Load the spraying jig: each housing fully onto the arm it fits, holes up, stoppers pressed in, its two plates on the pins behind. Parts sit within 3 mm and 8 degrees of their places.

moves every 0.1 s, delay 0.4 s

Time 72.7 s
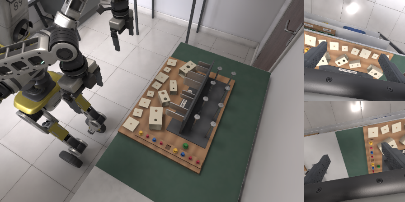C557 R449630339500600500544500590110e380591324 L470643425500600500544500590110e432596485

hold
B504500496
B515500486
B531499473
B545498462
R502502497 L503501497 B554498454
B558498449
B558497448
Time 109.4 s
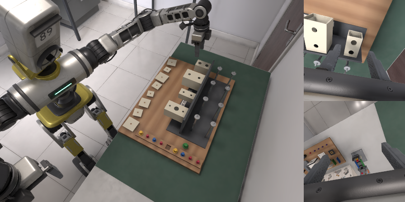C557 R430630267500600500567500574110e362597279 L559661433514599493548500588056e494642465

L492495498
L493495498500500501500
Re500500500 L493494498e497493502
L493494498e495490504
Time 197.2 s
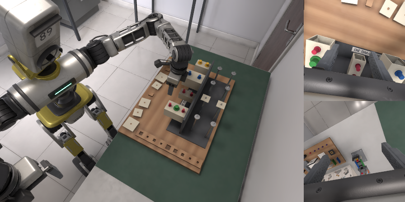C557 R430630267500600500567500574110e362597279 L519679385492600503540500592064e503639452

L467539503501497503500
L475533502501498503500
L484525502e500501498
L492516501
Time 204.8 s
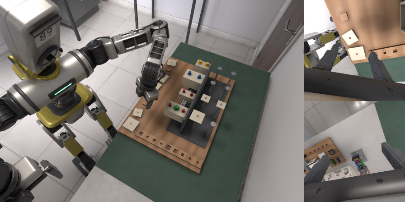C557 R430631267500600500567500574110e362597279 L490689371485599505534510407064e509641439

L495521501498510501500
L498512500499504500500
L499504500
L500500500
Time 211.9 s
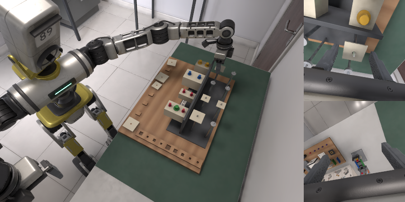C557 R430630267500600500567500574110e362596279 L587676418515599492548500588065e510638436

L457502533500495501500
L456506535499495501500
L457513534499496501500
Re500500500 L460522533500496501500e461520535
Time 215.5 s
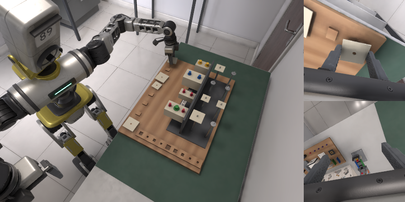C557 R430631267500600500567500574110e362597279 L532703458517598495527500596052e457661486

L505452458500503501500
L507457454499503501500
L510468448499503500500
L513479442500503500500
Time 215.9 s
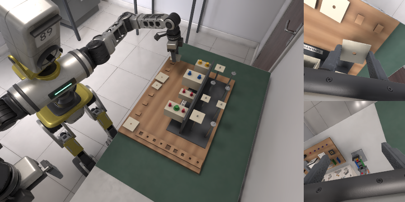C557 R430630267500600500567500574110e362597279 L534681441517598495531500595052e471656482

L515489439500503500500
L516497438500503500500
L517500438500503499500
L517501437499503499500e528485457
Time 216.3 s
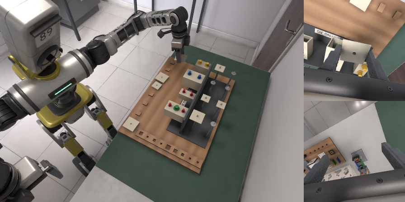C557 R430630267500600500567500574110e362597279 L538667419515599494536500593052e489648470

L518501438499503500500
L520501439499503500500
L522504439500503499500
L523505439500503499500
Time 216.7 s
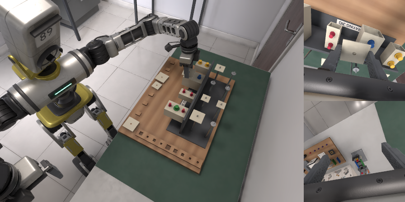C557 R430631267500600500567500574110e362597279 L545666392515599493540500592052e504642452

L523505441500503499500
L524506443499503499500e504492439
L522508450499503499500
L518509459
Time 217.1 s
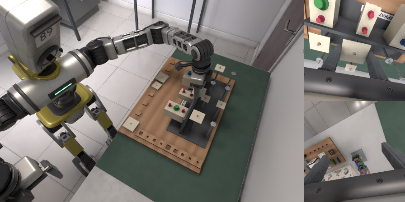C557 R430630267500600500567500574110e362597279 L554667365514599493543500590052e512637428

L513512473500501499500
L509512485500501499500
L505509494
hold
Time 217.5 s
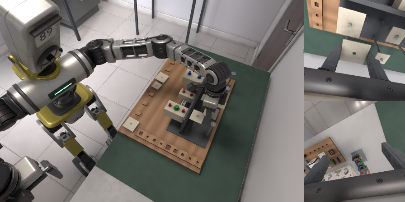C557 R430631267500600500567500574110e362596279 L562670343514599492547501588052e512635403

hold
hold
hold
L500503501
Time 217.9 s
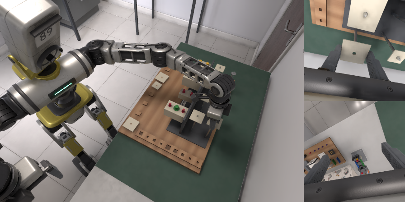C557 R430631267500600500567500574110e362596279 L565674339515599492547500588052e511637397

L500508501
L500512501
L500513500
L501509500
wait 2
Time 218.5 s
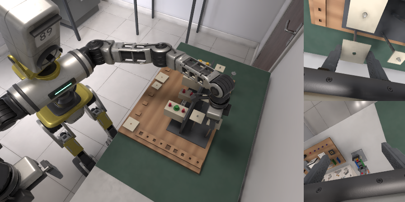C557 R430631267500600500567500574110e362596279 L565676339515599492547500588052e512638398

L500501500500501500500
hold
L500501500500500500521
hold
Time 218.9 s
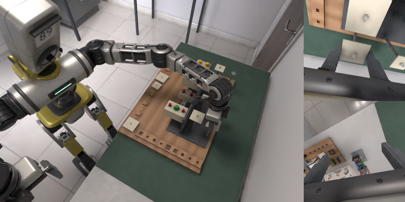C557 R430631267500600500567500574110e362596279 L565679339515599491547500588052e512639399

L500500500
hold
L500499500
hold
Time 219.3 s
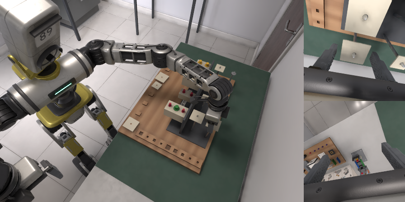C557 R430631267500600500567500574110e362596279 L565679339515599491548500588073e512639399

L500494500
L500485500
L490480504
L471482510500500501500e504493529
L455487516501501502500e505496540
L442493516502501503500e503501539
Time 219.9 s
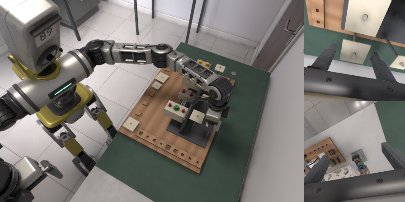C557 R430631267500600500567500574110e362596279 L565677339515599492548500588073e511638398

L435497514502501503500e501502534
L432499513502501503500e500503527
L432499513501501504500e499501522
L432501513502501504500e498498517
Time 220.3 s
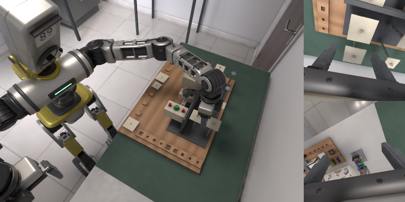C557 R430630267500600500567500574110e362596279 L551670344514599492549500587073e513636412

L433504512502501504500e499500510
L433509512502501504500e500502505
L438520511502500504500e501505502
L446536508502500504500e502511498
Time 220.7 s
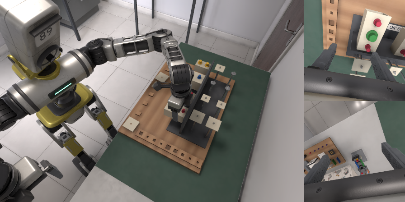C557 R430631267500600500567500574110e362597279 L522670350510599494550500587073e513637422

L454549505502501504500e503517495
L461556503502501504500e503521491
L468554502502501504500e503523490
L474548502501501503500e502521490
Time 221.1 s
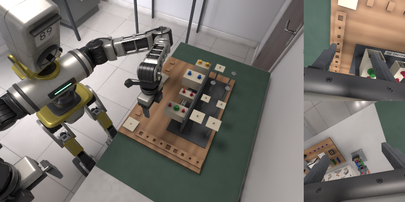C557 R430630267500600500567500574110e362596279 L495676355506600496550500586073e513639423

L480539501500501502500
L487528501
L493518500500500501500
L498508500
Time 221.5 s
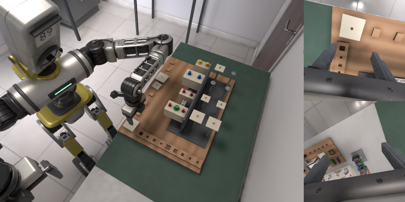C557 R430630267500600500567500574110e362596279 L480699356501600499552500586073e514648419

hold
hold
hold
L500507500
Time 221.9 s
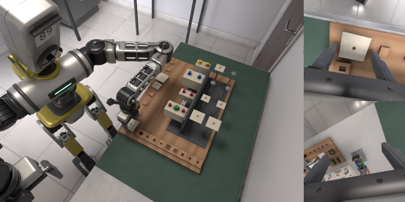C557 R430631267500600500567500574110e362596279 L475710356500600500552501585073e514652417

L500513500
L500510501
hold
L500500500
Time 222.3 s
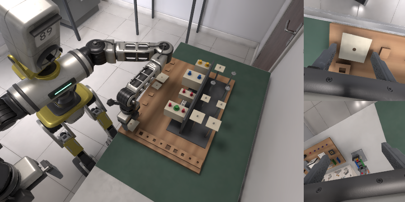C557 R430631267500600500567500574110e362596279 L475711356500600499552501585073e514653418

hold
L500500500501500499483
hold
L500500500500500500500
hold
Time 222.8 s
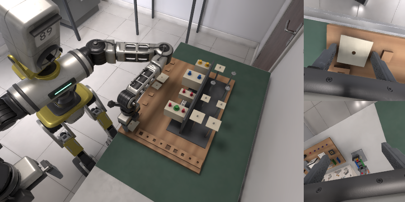C557 R430631267500600500567500574110e362596279 L475714357500600500552501585073e514654418

L500499500500500500493
L500493500500500500504
L502484500
L512472505
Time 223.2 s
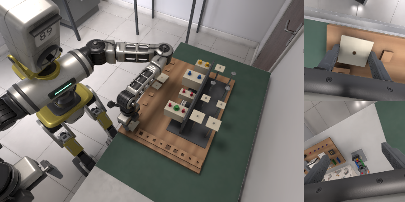C557 R430631267500600500567500574110e362596279 L475714357500600500552500585061e514654417

L525462510
L534455513
L537451514500499500500
L538449515
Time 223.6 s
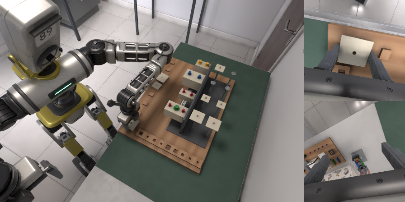C557 R430631267500600500567500574110e362596279 L476709357500600500552500585061e514651419

L540449515e493481519
L545455517501499500500
L550464519
L556478522
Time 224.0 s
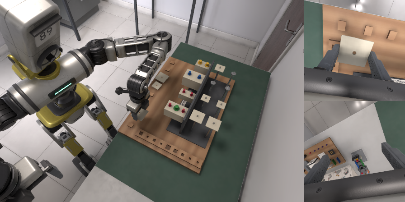C557 R430631267500600500567500574110e362596279 L490689362500600499551501586061e512643432

L560489523500499499500
L562497524
L563500523
L563502524501499499500e500498499
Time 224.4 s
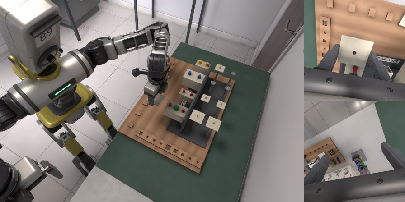C557 R430630267500600500567500574110e362597279 L510671370499600500551501586061e509640439

L563502523
L563502523501499498500
L561503522
L554505520
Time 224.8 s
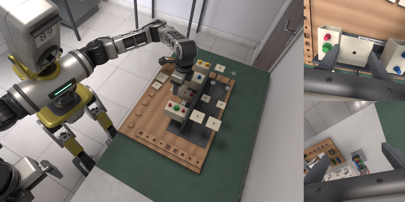C557 R430630267500600500567500574110e362597279 L537669380499600499550501587061e509640441

L544507516501499498500
L531511511
L519513506
L509510502
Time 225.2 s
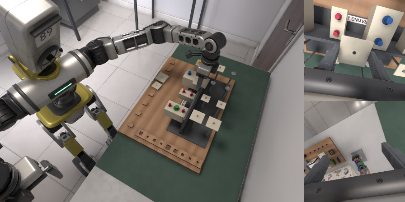C557 R430631267500600500567500574110e362597279 L563669390499600499549501587061e511638432

hold
hold
hold
L501504500
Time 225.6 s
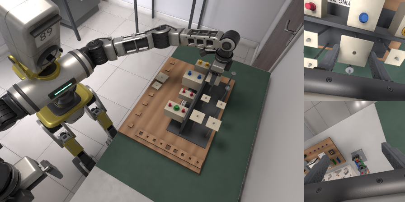C557 R430631267500600500567500574110e362597279 L574673395500600500548500588061e512638426

L501509500
L500512499
L500513500
L500509500
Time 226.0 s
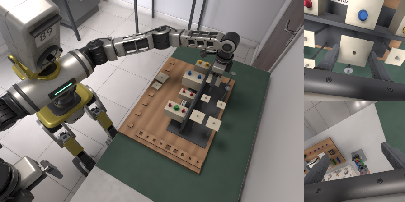C557 R430631267500600500567500574110e362597279 L574674395501600500548499588061e512639426

hold
hold
L500501500500500501512
hold
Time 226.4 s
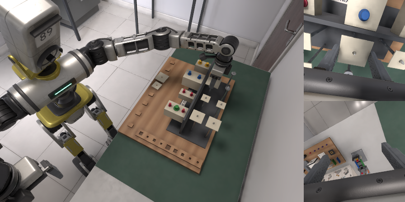C557 R430631267500600500567500574110e362597279 L575679395501600500548499588061e513641427

hold
hold
L500499500
hold
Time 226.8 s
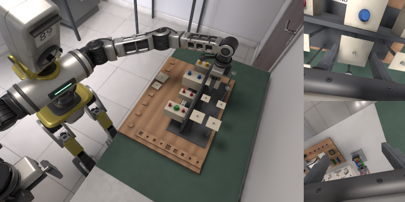C557 R430631267500600500567500574110e362597279 L575679395500600500548500588073e513641427

L500494500
L500485500
L493482504500496499500
L480487512500489497500e492498536
L470492520501484495500
